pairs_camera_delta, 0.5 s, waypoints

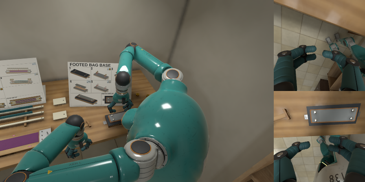R -98 114 960, -14 74 66, 91 -17 37, 44, tips 0 -31 130, 12 30 131, -12 30 130. L -283 304 840, -14 73 66, 78 -33 53, 14, tips 0 16 129, 12 -15 131, -12 -15 131. Base. Camera 1700, 14 -74 -66

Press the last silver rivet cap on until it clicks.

done
